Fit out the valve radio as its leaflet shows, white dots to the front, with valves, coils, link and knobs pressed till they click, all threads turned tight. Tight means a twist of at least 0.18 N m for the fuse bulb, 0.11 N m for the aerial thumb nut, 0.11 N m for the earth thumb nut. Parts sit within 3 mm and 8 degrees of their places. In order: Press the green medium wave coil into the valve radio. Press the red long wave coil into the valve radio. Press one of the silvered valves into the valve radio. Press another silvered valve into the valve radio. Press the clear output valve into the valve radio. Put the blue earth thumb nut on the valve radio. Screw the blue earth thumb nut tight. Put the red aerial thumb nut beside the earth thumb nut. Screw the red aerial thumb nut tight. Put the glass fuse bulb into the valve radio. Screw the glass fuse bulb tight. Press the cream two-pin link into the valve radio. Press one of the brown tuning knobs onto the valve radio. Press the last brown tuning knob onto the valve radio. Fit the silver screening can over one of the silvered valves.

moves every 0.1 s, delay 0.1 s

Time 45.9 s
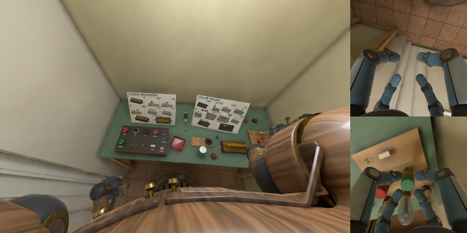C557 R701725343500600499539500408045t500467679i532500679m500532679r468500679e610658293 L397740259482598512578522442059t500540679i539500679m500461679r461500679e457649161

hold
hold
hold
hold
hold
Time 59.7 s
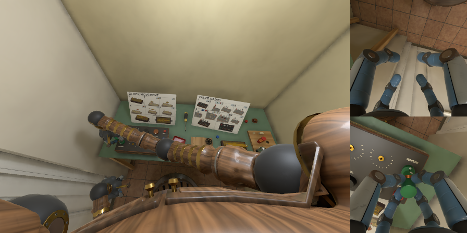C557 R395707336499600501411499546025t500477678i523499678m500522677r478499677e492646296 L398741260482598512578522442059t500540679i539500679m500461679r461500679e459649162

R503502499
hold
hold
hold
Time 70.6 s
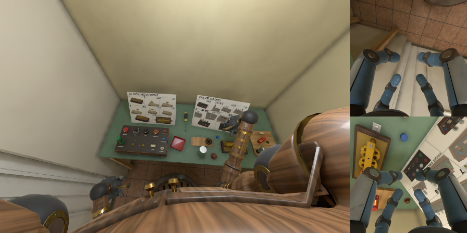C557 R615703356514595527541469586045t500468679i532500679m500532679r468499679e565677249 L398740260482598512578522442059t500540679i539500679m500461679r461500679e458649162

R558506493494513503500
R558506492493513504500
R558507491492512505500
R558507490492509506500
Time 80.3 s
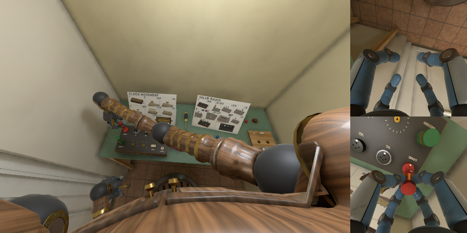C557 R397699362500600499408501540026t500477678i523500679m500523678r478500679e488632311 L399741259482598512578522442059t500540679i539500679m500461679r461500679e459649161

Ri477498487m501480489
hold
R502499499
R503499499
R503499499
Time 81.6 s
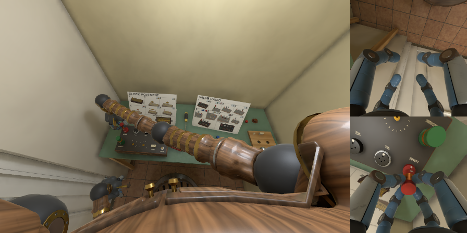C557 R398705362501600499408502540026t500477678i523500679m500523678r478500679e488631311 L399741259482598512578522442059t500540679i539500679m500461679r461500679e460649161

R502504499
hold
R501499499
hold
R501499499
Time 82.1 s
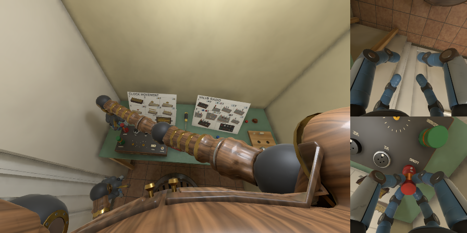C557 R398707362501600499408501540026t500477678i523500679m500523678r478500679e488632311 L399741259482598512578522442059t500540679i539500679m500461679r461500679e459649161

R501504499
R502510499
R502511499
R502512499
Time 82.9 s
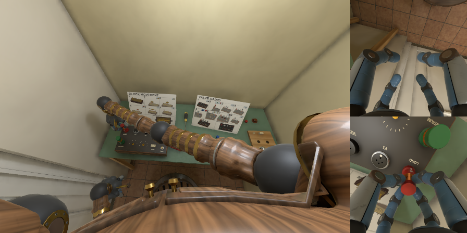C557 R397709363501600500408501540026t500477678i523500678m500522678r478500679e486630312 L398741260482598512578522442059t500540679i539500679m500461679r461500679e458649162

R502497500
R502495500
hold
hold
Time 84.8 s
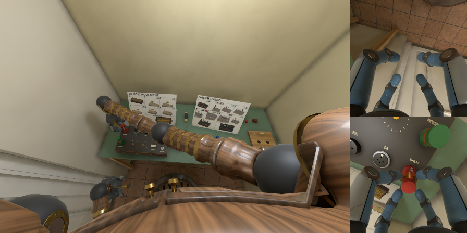C557 R398708362501600499408501540050t500465679i535500679m500535679r466500679e488631311 L399741259482598512578522442059t500540679i539500679m500461679r461500679e459649161

R504475499500501501500
R516475500501505501500
R530481502501510501500
R541489503502515503500
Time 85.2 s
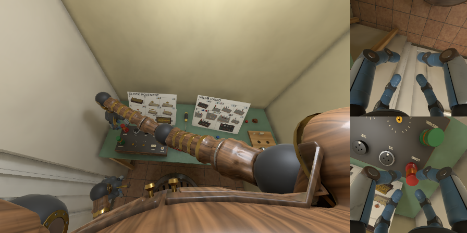C557 R402699362500600501410499544050t500465679i535500679m500535679r466500679e492635310 L399741259482598512578522442059t500540679i539500679m500461679r461500679e460649161

R547495503503517505500
R551499503503519506500
R555501504504521508500
R558504504505523509500
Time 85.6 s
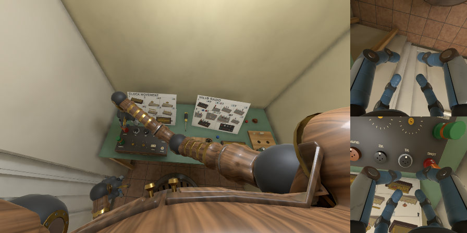C557 R422696365491599507426489566050t500465679i535500679m500535679r466500679e508652304 L399741259482598512578522442059t500540679i539500679m500461679r461500679e459649161

R559505503505525510500
R560505501505526510500
R561505499503527510500
R560505498502528510500
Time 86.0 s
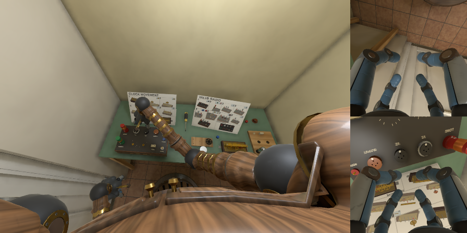C557 R447698366480596519458474587050t500465679i535500679m500535679r466500679e529668289 L398741259482598512578522442059t500540679i539500679m500461679r461500679e459649161

R559504496500529509500
R559504494498529507500
R558504492497529506500
R557504491495530506500
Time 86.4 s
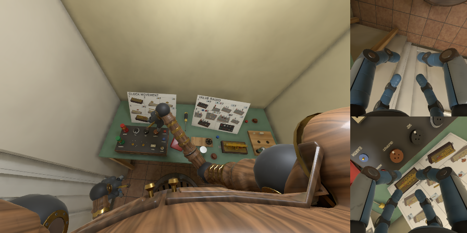C557 R472699365478593528503472596050t500465679i535500679m500535679r466500679e546675273 L398741259482598512578522442059t500540679i539500679m500461679r461500679e459649161

R556504489494531505500
R556504488494531505500
R555503487495531505500
R555503486495531505500
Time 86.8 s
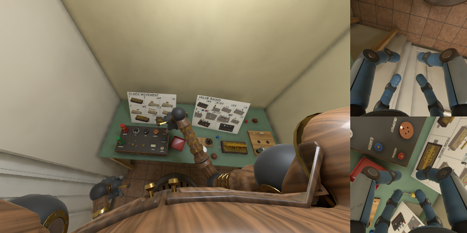C557 R497701361482594529549483586050t500465679i535500679m500535679r466500679e557677261 L398741260482598512578522442059t500540679i539500679m500461679r461500679e458649162

R554503485495531506500
R554503485496532506500
R554503484496532505500
R553503484497532505500
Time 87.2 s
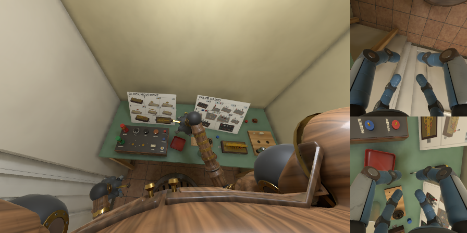C557 R521702355487595530585494553050t500465679i535500679m500535679r466500679e566677247 L398741260482598512578522442059t500540679i539500679m500461679r461500679e458649162

R553503485497533505500e512495471
R553503485497533505500
R553503485498532504500
R553503486499532504500
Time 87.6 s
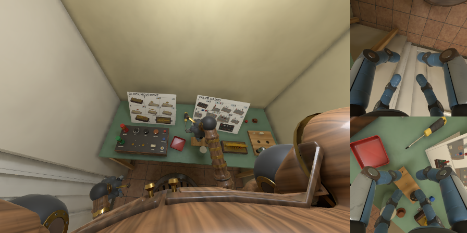C557 R544704348494595530600504506050t500465679i535500679m500535679r466500679e571674234 L398740260482598512578522442059t500540679i539500679m500461679r461500679e458649162

R553502486499532504500
R553502486499532504500
R554503487500532503500
R554503488500532503500e492497489
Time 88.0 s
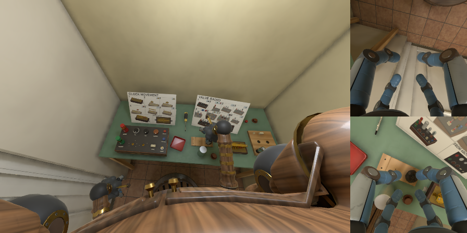C557 R568705342502595530590511458050t500465679i535500679m500535679r466500679e569672224 L398740260482598512578522442059t500540679i539500679m500461679r461500679e458649162

R554503488501531503500e492498494
R554503489501531503500e489500499
R554502489501531503500e488502505
R555502489500530503500e490504512
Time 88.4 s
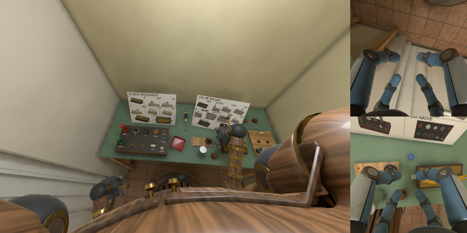C557 R593706337510595528559517421050t500465679i535500679m500535679r466500679e564671221 L398741260482598512578522442059t500540679i539500679m500461679r461500679e458649162

R555503490499529503500e493507521
R556502491498529504500
R556502491496528505500
R557502492495527506500
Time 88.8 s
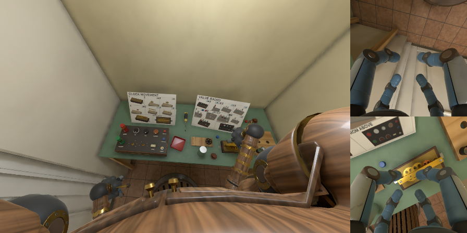C557 R618707332514597520517518403050t500465679i535500679m500535679r466500679e560674230 L398740260482598512578522442059t500540679i539500679m500461679r461500679e458649162

R557502492495527507500
R557502492495526507500
R558502492494525507500
R558502491494523507500
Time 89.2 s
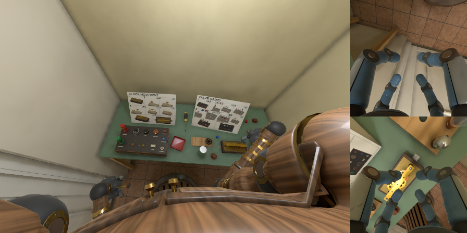C557 R643709328508599508475510404050t500465679i535500679m500535679r466500679e564677254 L398740260482598512578522442059t500540679i539500679m500461679r461500679e458649162

R558503491495522506500
R554504492496520504500
R545504493497516502500
R530504495498510500500
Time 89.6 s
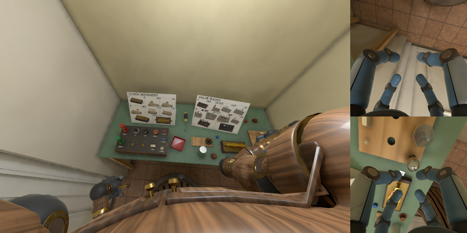C557 R667711324499600501445500416050t500465679i535500679m500535679r466500679e576673280 L398740259482598512578522442059t500540679i539500679m500461679r461500679e458649161

R513505498499504498500
R502504500
hold
hold
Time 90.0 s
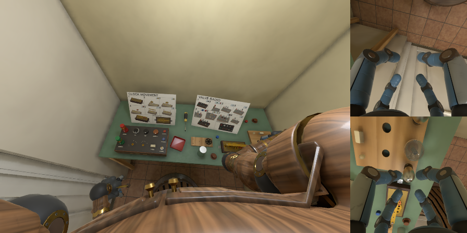C557 R673713323499600500440500420050t500465679i535500679m500535679r466500679e580671286 L398740260482598512578522442059t500540679i539500679m500461679r461500679e458649162

hold
hold
hold
R498499499
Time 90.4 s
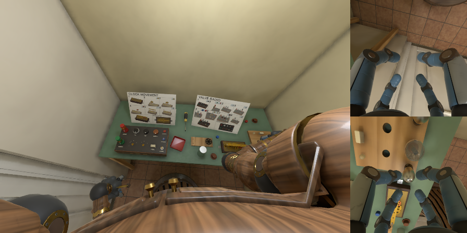C557 R673713323500600500440500420050t500465679i535500679m500535679r466500679e580671286 L398740260482598512578522442059t500540679i539500679m500461679r461500679e458649161

R496499500
hold
hold
hold
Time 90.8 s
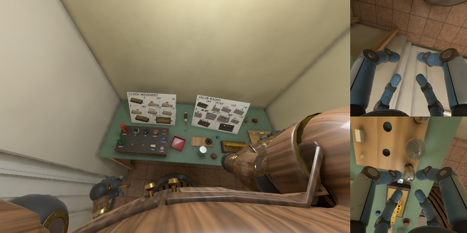C557 R672713323500600500440500420050t500465679i535500679m500535679r466500679e580672285 L398740260482598512578522442059t500540679i539500679m500461679r461500679e458649162

R500513498
R500526498
R499530498
R498525499501500500500
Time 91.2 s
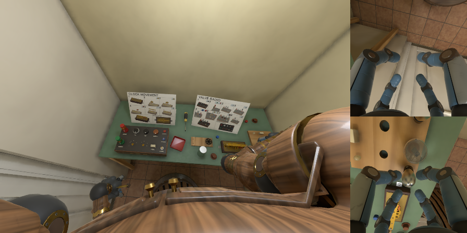C557 R672721323500600499440499420050t500465679i535500679m500535679r466500679e579672284 L398740260482598512578522442059t500540679i539500679m500461679r461500679e458649162

R498515499
hold
hold
hold
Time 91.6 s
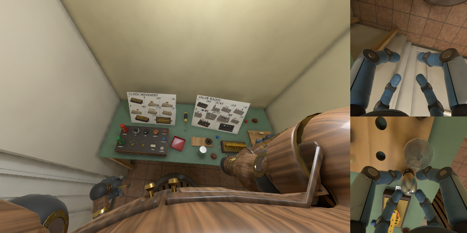C557 R672727323500600500440500420050t500465679i535500679m500535679r466500679e578673282 L398740260482598512578522442059t500540679i539500679m500461679r461500679e458649162

Rt500502500i498500500m500497500r503500500
Rt500505500i495500500m500495500r505500500
Rm500494500r505500500
Rt500505500i495500500m500494500r505500500
Rt500505500i495500500m500494500r505500500
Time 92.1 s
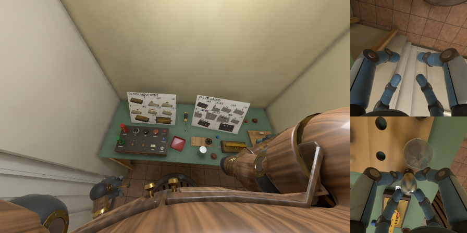C557 R672727323500600500440500420042t500469679i532500679m500531679r469500679e578673282 L398740260482598512578522442059t500540679i539500679m500461679r461500679e458649162

Ri495500500m500494500r505500500
Rt500505500i495500500m500494500r506500500
Rt500499500i495500500m500499499r506500500
Rt500502499i499500499m500496498r502500499
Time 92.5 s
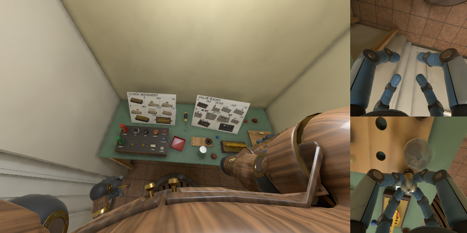C557 R672727323500600500440500420033t500473679i527500679m500526680r474500679e578673282 L398740260482598512578522442059t500540679i539500679m500461679r461500679e458649162

Rt500508496i490500495m500487494r510500494
Rt500515493i481500490m500478489r519500489
Rt500519490i475500486m500473485r525500485
R499497499
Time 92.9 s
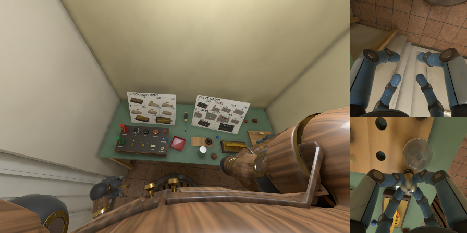C557 R672727323500600500440500420030t500474679i525500678m500524679r476500679e578673282 L398740260482598512578522442059t500540679i539500679m500461679r461500679e458649162

R499489499
R498478500500499500500t500517491i477500487r523500487
R492463502501493499500
R484452504502486497500
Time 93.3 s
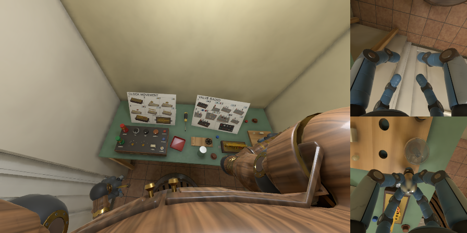C557 R671720323500600501442501419030t500474679i525500678m500524679r477500678e578673283 L398740260481598512578522442059t500540679i539500679m500461679r461500679e458649162

R469455507502482494500
R455465512504479492500
R446478514505478492500
R442489515505477492500
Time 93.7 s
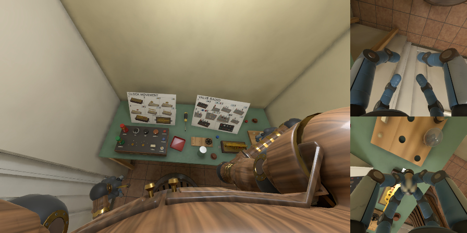C557 R657703327510599507468510406030t500474679i525500678m500524679r477500678e572675274 L398740259482598512578522442059t500540679i539500679m500461679r461500679e458649161

R441498515505476492500
R442502515505474492500
R442504515505473493500
R441505515504473495500
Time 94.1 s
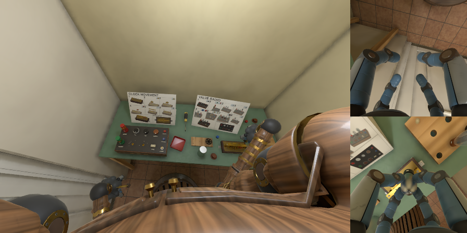C557 R632702335519596519506518402030t500474679i525500678m500524679r477500678e563677249 L398740260482598512578522442059t500540679i539500679m500461679r461500679e458649162

R441504515501472496500
R441503514499471497500
R442502512499471498500
R442500511499471498500
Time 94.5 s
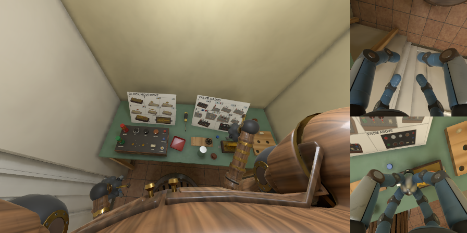C557 R607703341516595527547517413030t500474679i525500678m500524679r477500678e562675233 L398740260482598512578522442059t500540679i539500679m500461679r461500679e458649162

R441499510498470498500
R441497509498469497500
R442496508499469497500
R443494507499469498500
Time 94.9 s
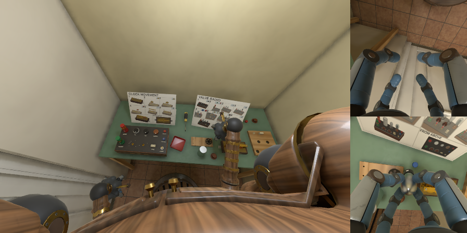C557 R581702345508595530581511442030t500474679i525500678m500524679r477500678e564674229 L398740260482598512578522442059t500540679i539500679m500461679r461500679e458649162

R443493505499469497500e510501506
R443492504500469497500e510502509
R443491504500469497500e506503513
R443491503500469497500
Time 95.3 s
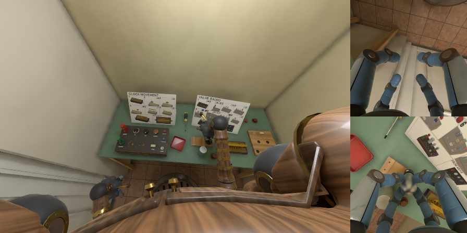C557 R556699347500595531599505485030t500474679i525500678m500524679r477500678e568674231 L398740260482598512578522442059t500540679i539500679m500461679r461500679e458649162

R443491504501469497500
R444492504501469497500
R443493504502470496500
R443494504502470496500
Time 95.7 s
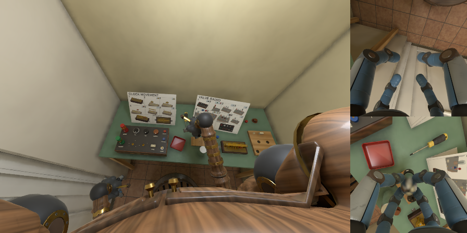C557 R531695349491595530595499532030t500474679i525500678m500524679r477500678e568676239 L398741260482598512578522442059t500540679i539500679m500461679r461500679e458649162

R443494504502470497500
R443494505503471497500
R443495506504471497500
R443496506504471496500
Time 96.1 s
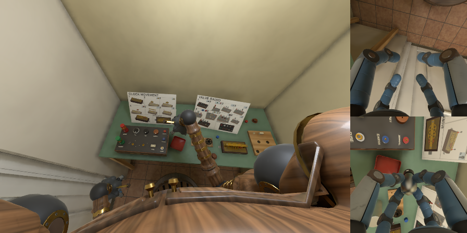C557 R505693351485595528571490570030t500474679i525500678m500524679r477500678e563677251 L398741260482598512578522442059t500540679i539500679m500461679r461500679e458649162

R443497506503472496500i476499486m501475486r523501487
R442498506502473496500
R442499507500474494500
R442499507498474493500
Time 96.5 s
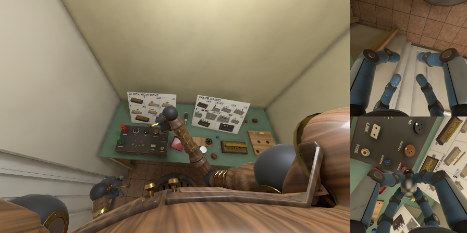C557 R479692353481595524534483593030t500474679i525500678m500524679r477500678e553677265 L398741260482598512578522442059t500540679i539500679m500461679r461500679e458649162

R442499507496475492500
R442499508495476490500
R441499508494477490500
R441500508494477491500
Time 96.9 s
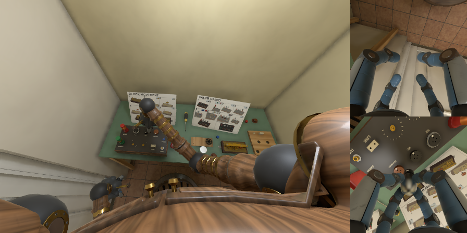C557 R453693356489599512495487599030t500474679i525500678m500524679r477500678e535671285 L398741259482598512578522442059t500540679i539500679m500461679r461500679e459649161

R442501507494479492500e451468536
R443501507495481494500
R450502505497484497500
R462504504498488499500
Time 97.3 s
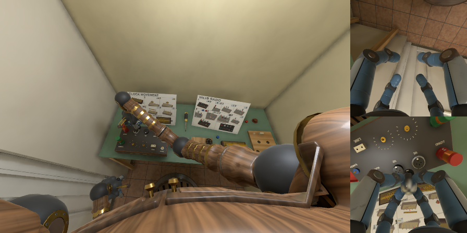C557 R428694359500600501463499593030t500474679i525500678m500524679r477500678e513656302 L399741259482598512578522442059t500540679i539500679m500461679r461500679e459649161

R481507502500493501500
R496508501
R502507499
R502504499500501501500
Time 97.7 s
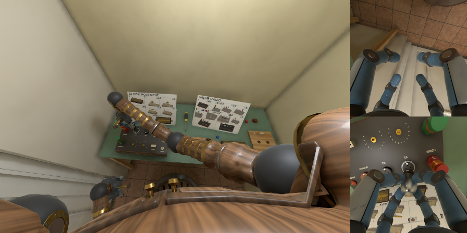C557 R420697360501600500455500589030t500474679i525500678m500524679r477500678e506650306 L399741259482598512578522442059t500540679i539500679m500461679r461500679e459649161

R502502499
hold
hold
R501499500
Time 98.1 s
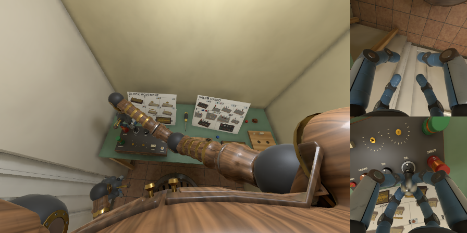C557 R420698360500600500456500590030t500474679i525500678m500524679r477500678e506650306 L399741259482598512578522442059t500540679i539500679m500461679r461500679e459649161

R501500500
R502507500499499501500
R503514501497499502500
R504513501
R502508500
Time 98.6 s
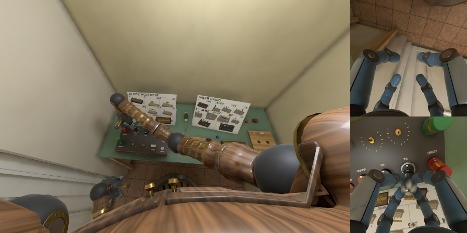C557 R420702360499600498455502589030t500474679i525500678m500524679r477500678e507650306 L399741259482598512578522442059t500540679i539500679m500461679r461500679e459649161

R501506499
R501506498t500518490i476500486r522500488
R501504499
hold
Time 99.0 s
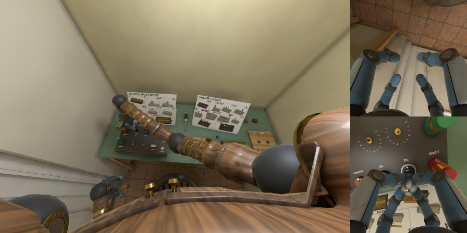C557 R420705361499600497455502589030t500474679i525500678m500524679r477500678e507651305 L399741259482598512578522442059t500540679i539500679m500461679r461500679e459649161

hold
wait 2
R502499499
R503499499
hold
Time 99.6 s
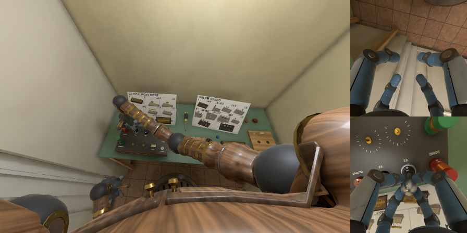C557 R420706361499600497455502589030t500474678i525500678m500524679r477500678e507651305 L399741259482598512578522442059t500540679i539500679m500461679r461500679e459649161

R502499499
hold
hold
R501505499
R502510499
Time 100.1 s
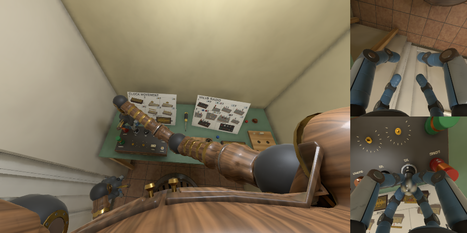C557 R421706361499600497455502589030t500474678i525500678m500524679r477500678e508651305 L399741259482598512578522442059t500540679i539500679m500461679r461500679e459649161

R502511499
R502513499
R502513499t500517491i477500487m500474485r524500486
R503511499
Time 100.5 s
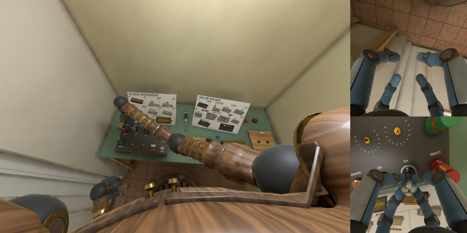C557 R420708361498600498455501589030t500474678i525500678m500524679r477500678e507652306 L398741260482598512578522442059t500540679i539500679m500461679r461500679e459649162

R503505499
R503500499
R503497500
R503496499
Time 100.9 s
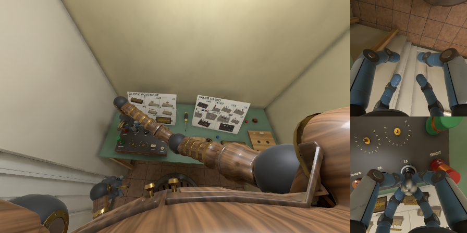C557 R420708361498600497455502589030t500474678i525500678m501524679r477499678e508652305 L398741260482598512578522442059t500540679i539500679m500461679r461500679e459649162

R503496499
hold
hold
Rt500513494i481500491m499480490r518500491
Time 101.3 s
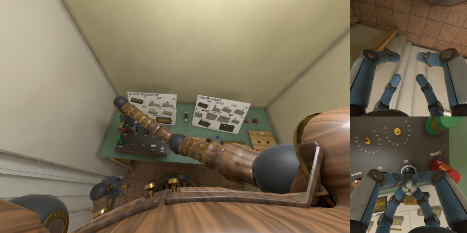C557 R421708360498600497455502589030t500474678i525500678m501524679r477500678e508652304 L399740259482598512578522442059t500540679i539500679m500461679r461500679e460649161

Rt500504498i493500497m500493497r506500497
Rt500499500i501500500m500501500r499500500
Rt500499500
R502497500t500498499i501500499m500501499r498500499
Rt500498500i501500499m499501499r498500500
